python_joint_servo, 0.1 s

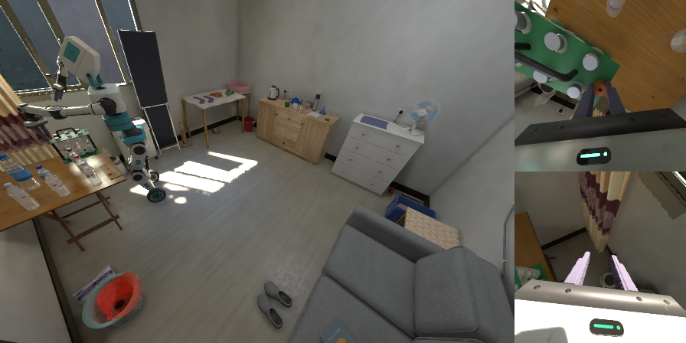R joints 152 -14 129 120 79 39 -76, 461 -464 1108, 54 -19 -82, -33 -94 0, 50. L joints 86 -9 -89 39 -94 88 -167, 566 -40 916, 0 0 -100, 58 82 0, 27. Torso joints 383. Base. Camera -129 2023 1783, -48 -61 -63, -83 56 8
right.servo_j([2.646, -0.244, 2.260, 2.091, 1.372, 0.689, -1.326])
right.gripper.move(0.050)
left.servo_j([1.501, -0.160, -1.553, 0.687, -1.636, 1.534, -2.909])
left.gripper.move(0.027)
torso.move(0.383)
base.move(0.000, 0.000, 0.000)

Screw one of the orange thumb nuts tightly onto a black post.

left.servo_j([1.502, -0.160, -1.552, 0.687, -1.636, 1.533, -2.909])
left.gripper.move(0.041)
